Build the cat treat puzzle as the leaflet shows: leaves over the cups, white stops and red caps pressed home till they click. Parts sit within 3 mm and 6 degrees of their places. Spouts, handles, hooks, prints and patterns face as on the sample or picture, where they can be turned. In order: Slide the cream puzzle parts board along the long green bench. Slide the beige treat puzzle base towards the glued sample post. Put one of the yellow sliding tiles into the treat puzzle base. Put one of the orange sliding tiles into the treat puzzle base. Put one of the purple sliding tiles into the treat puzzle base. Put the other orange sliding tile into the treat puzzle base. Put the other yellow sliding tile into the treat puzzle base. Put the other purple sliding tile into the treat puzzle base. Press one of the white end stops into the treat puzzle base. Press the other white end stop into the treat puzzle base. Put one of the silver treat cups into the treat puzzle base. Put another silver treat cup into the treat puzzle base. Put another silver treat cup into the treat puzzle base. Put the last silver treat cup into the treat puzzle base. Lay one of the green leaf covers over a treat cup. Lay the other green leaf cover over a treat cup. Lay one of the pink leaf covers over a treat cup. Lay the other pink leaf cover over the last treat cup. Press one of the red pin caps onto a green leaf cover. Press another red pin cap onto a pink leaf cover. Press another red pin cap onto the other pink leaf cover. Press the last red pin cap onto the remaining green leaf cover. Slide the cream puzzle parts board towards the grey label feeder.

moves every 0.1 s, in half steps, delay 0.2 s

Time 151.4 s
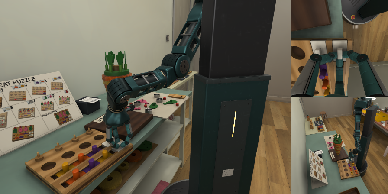C518 R471596408500600500542500409008t500487651i513507651m492505651e529527433

hold
Rt500516492i479488487m518489487
R502504502t500504499i495497498m505497498
R502502502t500499500i501500500m499500500
R502498502t500499500
R502488502t500498499i501501499m499501499
R502472504t500498499i501501499m499501499
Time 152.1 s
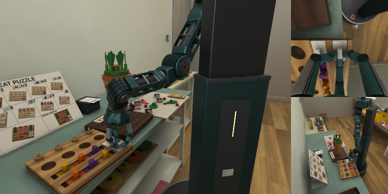C518 R471596408500600500542500409013t500485652i514508652m489506652e529527433

R507448514500498500500t500493500i506503500m492505500
R516432529t500487501i511507501m486508501
R532442554500496500500t500483501i515509501m483510501
R545464579500492500500t500484501i514508501m484509501
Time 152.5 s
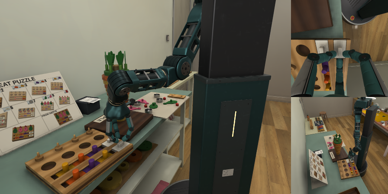C518 R472587411500600500543500410027t500477652i520511652m483510652e532530436

R554482595t500490500
R555490601
R555496601
R555496599502502500500
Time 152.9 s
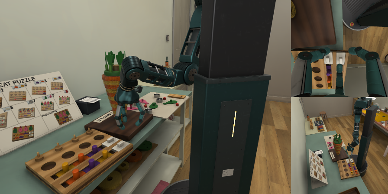C518 R482581429499600499546500411059t500462652i533519653m468519653e544539449

R555496599502508498500
R555496599500512498500
R557496598500516500500
R557494598502520500500
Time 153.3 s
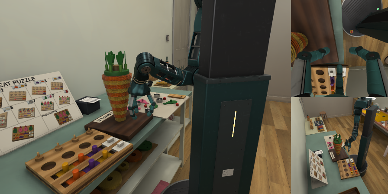C518 R494580449500600499541499409060t500461652i533519653m467519653e558543460

R557494598502522500500
R557494596502526500500
R559494596502528500500
R560494594502532498500
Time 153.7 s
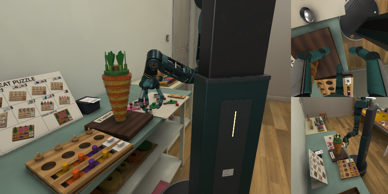C518 R506579470499600499527499404060t500461652i533519653m467519653e571544466

R562494594502534498500
R564494592502534500500
R566494590502534500500
R568494590502534500500
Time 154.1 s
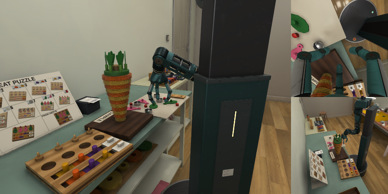C518 R519577489500600499504499400060t500461652i533519653m467519653e581544464

R570494589502534500500
R572494587502534498500
R574494583502530498500
R578494583502528498500
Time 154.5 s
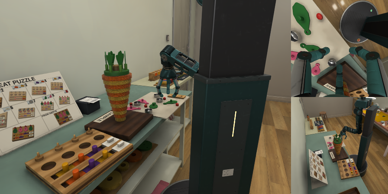C518 R534576507499600499479499402060t500461652i533519653m467519653e582543457

R582494581502526500500
R583492579502524500500
R583492575502522498500
R585494574502520498500
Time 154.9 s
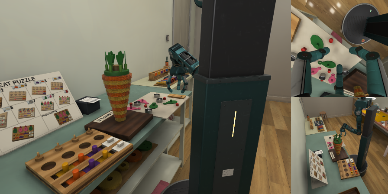C518 R550575523499600499461499408060t500461652i533519653m467519653e575544456

R583496569502518498500
R574494559502516498500
R553496543502512498500
R534498528500508500500
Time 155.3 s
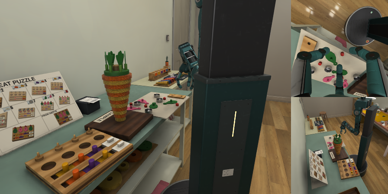C518 R567573537500600500449499414060t500461652i533519653m467519653e569544463

R515498513
hold
hold
hold
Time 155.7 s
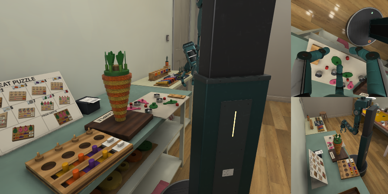C518 R572573541499600499446499416060t500461652i533519653m467519653e569544467

B500500499
B498500493
B495500480
R502500500 B491500464
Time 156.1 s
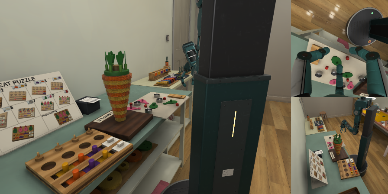C518 R572573541500600500446499416060t500461652i533519653m467519653e569544467

B488501450
B486501439
B484501432
B482501426
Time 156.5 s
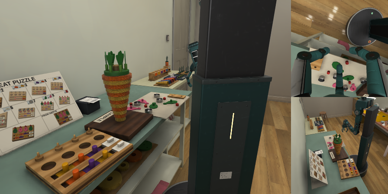C518 R585573535499600500435499424060t500461652i533519653m467519653e572544463

R500500500 B481501423
B482501424
B482501428
B484501435
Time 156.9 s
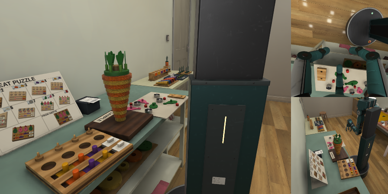C518 R604573522499600500420499439060t500461652i533519653m467519653e576544455

B486501444
R498500500500500498500 B490501456
B493500471
B496500486
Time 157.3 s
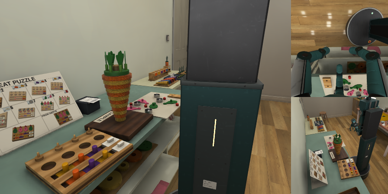C518 R617573510500600500411500454060t500461652i533519653m467519653e577544448

R498500504 B493500496
B481500500
B465500501
B453500500
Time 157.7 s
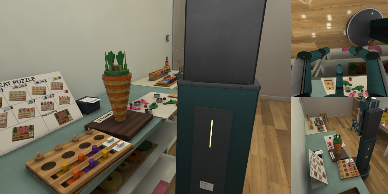C518 R618573506500600499410500456060t500461652i533519653m467519653e576544444

B451500500
B459500500
B473500500
B490500501
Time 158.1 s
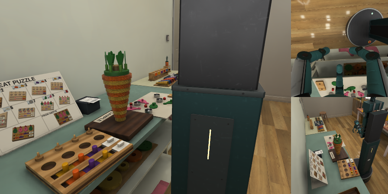C518 R609572487500600500410501456060t500461652i533519653m467519653e569544427

B500500506
R505504508 B504500515
B503500525
B503500535
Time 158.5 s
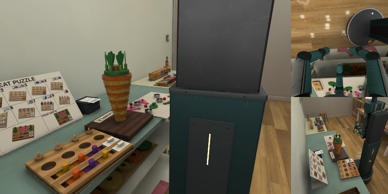C518 R608573487500600500411500454060t500461652i533519653m467519653e568544425

R496498496 B503500543
B504500551
B505500558
B506501565
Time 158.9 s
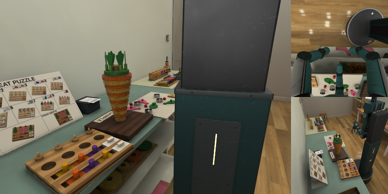C518 R598573493500600500417500444060t500461652i533519653m467519653e566544427

B507501571
B507501575
R498500500 B507501579
B507501582
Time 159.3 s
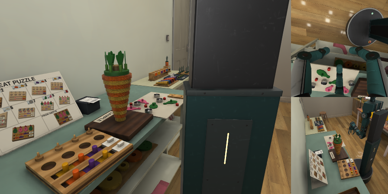C518 R580573502500600500430500429060t500461652i533519653m467519653e562544430

B507501584
B507501586
B508501586
B508501585
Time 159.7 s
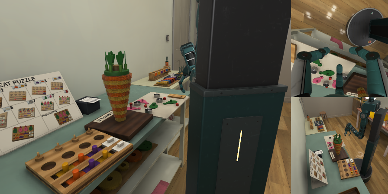C518 R557573507500600500449500414060t500461652i533519653m467519653e557544433

B507501583
R500500500 B507501579
B507501575
B506501571
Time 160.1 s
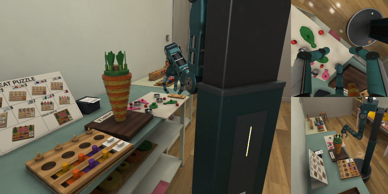C518 R534573507500600500471500404060t500461652i533519653m467519653e551544435

B505501564
B505501558
B504501550
R502500500 B503501542
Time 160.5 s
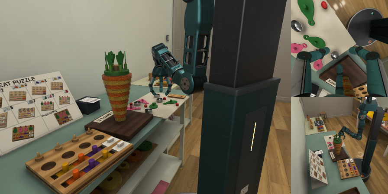C518 R516573502500600500490500401060t500461652i533519653m467519653e546544435

B503501534
B502501525
B501501516
R502500502
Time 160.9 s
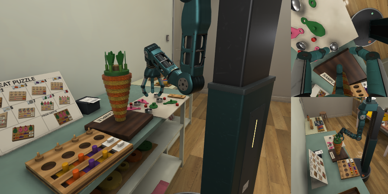C518 R506573498500600500500500400060t500461652i533519653m467519653e544544435

hold
hold
hold
hold
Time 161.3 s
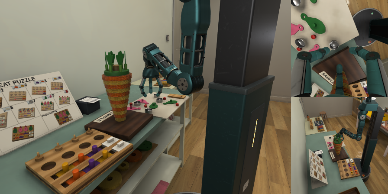C518 R506573498500600500501500400060t500461652i533519653m467519653e544544434

R500504500 B500500500
R500518500e500518500
R500534500e500536500
R500544500e500546500
R500538500e498542502
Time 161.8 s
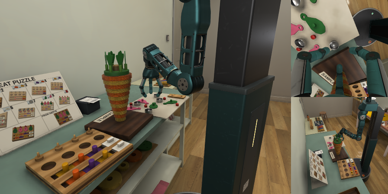C518 R506576498500600500501500400060t500461652i533519653m467519653e544548434

R500528500e498530502
hold
hold
hold
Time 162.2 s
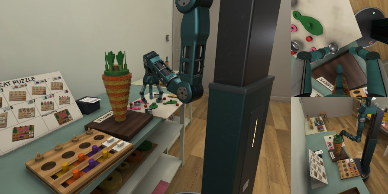C518 R506583498500600500501500400060t500461652i533519653m467519653e544554434

hold
R495500508
R489500521
R479500540
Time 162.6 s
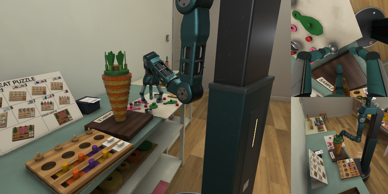C518 R506583498500600500501500400060t500461652i533519653m467519653e543554435

R468500558
R457500575
R454500585
R452500587
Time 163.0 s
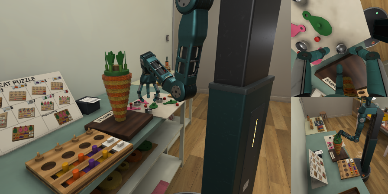C518 R499583510500600500501500400060t500461652i533519653m467519653e536553445

R452502587
R452510585502502502500
R455522581
R464538563
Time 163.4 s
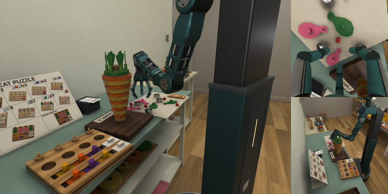C518 R489584528500600500501500400060t500461652i533519653m467519653e526548460

R475550542
R487546521
R497532508
R500516500
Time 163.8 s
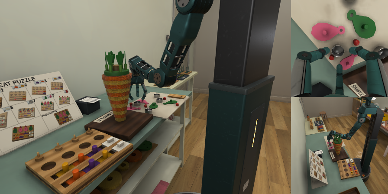C518 R484592538500600500501500400060t500461652i533519653m467519653e521544467

hold
R500500500500500500500
R500500500
R500502500t500502500i497498500m503498500
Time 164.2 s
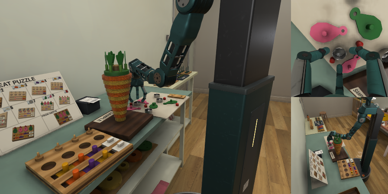C518 R484594538500600500501500400060t500461652i533519653m467519653e521544466

R498510500t500505500i495497500m505497500
R498516500
R498518500t500505500i495497500m505497500
R498518498t500505500i495497500m505497500
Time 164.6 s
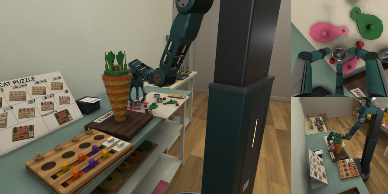C518 R483596538500600500501500400052t500465652i529517653m471517653e521544466

R498514500t500505500i495497500m505497500
R500508500500502500500t500505500i495497500m505497500
R500502500t500505500i495497500m505497500
Rt500502499i496497498m504498498
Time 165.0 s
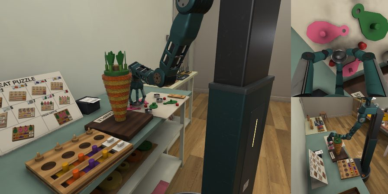C518 R483599538500600500500500400041t500471652i525514653m476514653e521544466

Rt500507497i489494495m510494495
R500500500t500512495i484491492m516491492
R500488500t500513495i483490492m517490492
R500472498
R503448490500498500500
